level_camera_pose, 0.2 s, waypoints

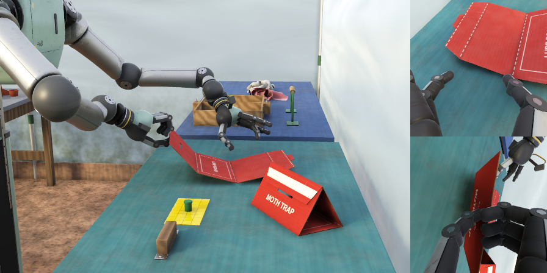R -116 390 1550, 74 50 44, 43 -86 26, 0, tips 0 0 145, 23 11 108, 0 11 109, -23 11 108. L 122 439 1707, 42 62 -66, -90 24 -35, 81, tips 0 50 145, 23 -103 129, 0 -49 147, -23 -103 129. Base. Camera 1319, 0 24 97, 100 2 0
R471598638574550544543414526000t500500500i500500500m500500500r500500500 L530610677542562434410524465081t500500500i500500500m500500500r500500500 B500500500

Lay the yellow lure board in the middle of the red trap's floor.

R467607637575550544542413526000 L525609679539562432408524468082t500501500
